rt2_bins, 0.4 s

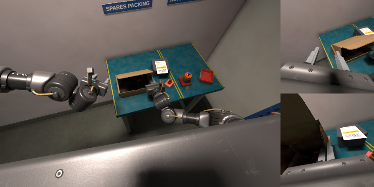R 576 -160 93, 97 7 -22, 8 -100 0, 2. L 520 121 229, 82 -19 -54, -39 -88 -28, 52. Base. Camera 115 -12 741, 48 -8 -87, -17 -99 0

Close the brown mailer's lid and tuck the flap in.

0 127 128 128 128 128 128 255 135 120 147 159 140 81 134 128 128 128
